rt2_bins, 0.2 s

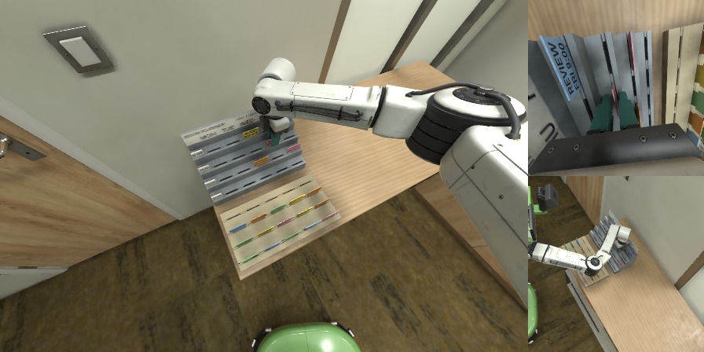R 911 126 103, 0 0 -100, -93 -37 1, 16. Base. Head -4 62. Camera 507 190 596, 47 -4 -88, -8 -100 0

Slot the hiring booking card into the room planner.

0 126 127 150 128 128 128 212 128 128 128 128 128
